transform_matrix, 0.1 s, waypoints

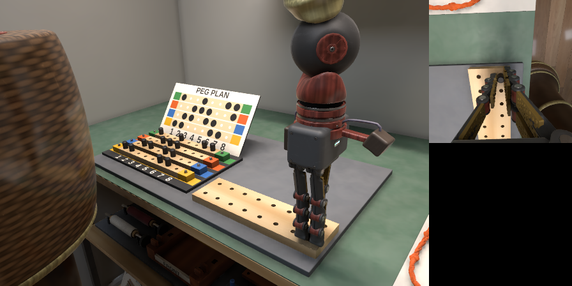R 219 -510 53, 0 0 -100, -97 26 0, 12. Camera -222 -580 386, 81 43 -39, 45 -89 -6
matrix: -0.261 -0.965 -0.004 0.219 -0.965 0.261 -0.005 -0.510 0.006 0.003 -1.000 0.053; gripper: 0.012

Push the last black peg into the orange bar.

matrix: -0.266 -0.964 -0.008 0.219 -0.964 0.266 -0.007 -0.510 0.009 0.006 -1.000 0.054; gripper: 0.000
